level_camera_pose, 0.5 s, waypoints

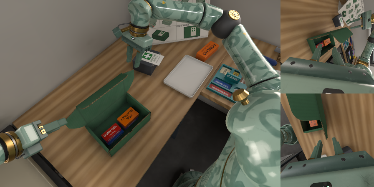R -40 499 499, -19 96 -21, -72 0 69, 34. L -257 476 219, 44 61 66, 76 -64 9, 34. Base. Camera 724, -2 82 57, 100 2 0
R490625375481596479428500569034 L436619305544561566576436509034 B500500500

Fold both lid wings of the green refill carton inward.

L429620305532585542593479471034
